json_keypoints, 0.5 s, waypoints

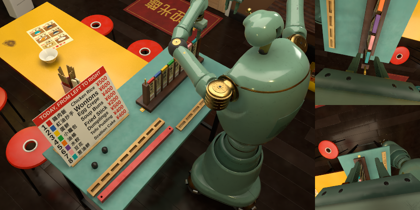R 480 -255 1145, 0 0 -100, -97 -25 0, 44. L 528 -46 1034, 1 1 -100, 97 24 1, 39. Base. Camera -372 894 2119, 47 -36 -80, -60 -80 1
{"right": {"points": [480.0, -254.1, 1265.1, 510.9, -246.6, 1145.1, 449.2, -262.6, 1145.1]}, "left": {"points": [527.0, -46.9, 1154.0, 557.2, -38.8, 1034.4, 499.5, -52.9, 1033.6]}, "base": [0.0, 0.0, 0.000]}

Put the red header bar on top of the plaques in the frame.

{"right": {"points": [501.0, -205.5, 1265.7, 531.9, -198.1, 1145.7, 470.2, -214.1, 1145.7]}, "left": {"points": [472.2, 59.3, 1175.2, 508.5, 68.0, 1055.5, 437.6, 51.4, 1054.9]}, "base": [-0.2, 0.1, 0.000]}
